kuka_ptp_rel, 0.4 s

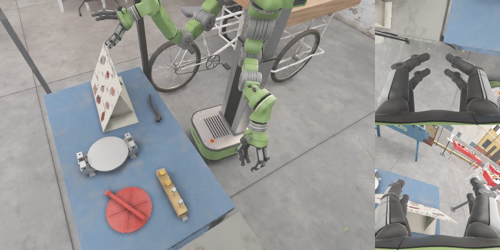R joints -20 41 16 91 130 97 -137, 753 -46 1227, 94 -3 -35, 15 -88 46, 126, tips 18 -74 147, 18 74 147, -18 74 147, -18 -74 147. L joints 60 -1 73 51 35 -115 83, 353 699 1004, 20 46 -86, 32 -87 -39, 30, tips 18 23 147, 18 -23 147, -18 -23 147, -18 23 147. Torso joints 680. Base. Camera 762 978 1768, -25 -56 -79, -93 36 4

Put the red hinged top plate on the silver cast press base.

R: PTP_REL {A1 -0.26, A2 0.40, A3 -0.33, A4 -0.64, A5 -0.10, A6 -0.48, A7 0.40}
L: PTP_REL {A1 -0.07, A2 0.79, A3 -0.68, A4 -0.60, A5 -0.30, A6 0.45, A7 -0.18}
L: GRIP(30.6)
SET_base({forward 5.5, left 11.3, turn_left -1.00})
